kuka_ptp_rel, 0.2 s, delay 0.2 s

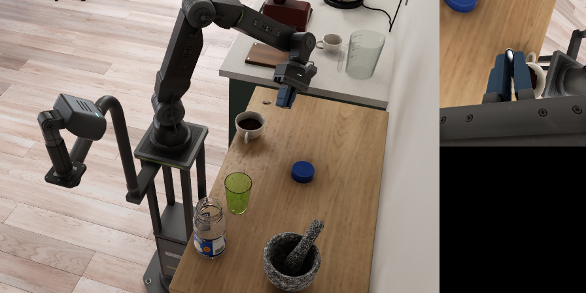R joints -36 14 110 -34 92 -85, 336 65 1095, -8 -74 -67, -73 -42 55, 8. Camera 486 -967 1976, -22 66 -72, 95 31 -1

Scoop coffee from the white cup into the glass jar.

PTP_REL {A1 -2.37, A2 -3.72, A3 6.99, A4 -4.21, A5 4.57, A6 14.58}
GRIP(0.0)
